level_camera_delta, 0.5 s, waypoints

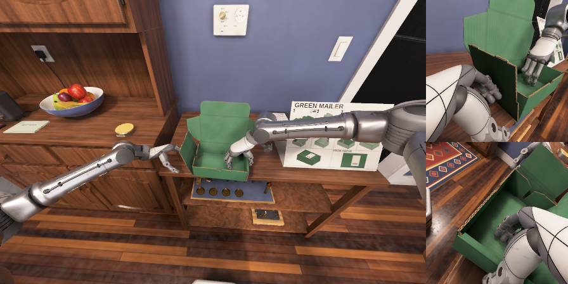R 126 539 446, 19 98 -1, -98 19 7, 70, tips 12 8 134, 25 95 136, 6 94 136, -12 94 131. L -138 516 430, 65 71 -26, -50 14 -85, 52, tips 13 -16 134, 25 -83 135, 7 -86 136, -11 -86 131. Base. Camera 1366, 0 66 75, 100 0 0

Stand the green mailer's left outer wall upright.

R504516497500500494503t500500500i501505500m501501501r500500500 L505498512526525504502t500500500i501495501m500500500r500499500 B500500500
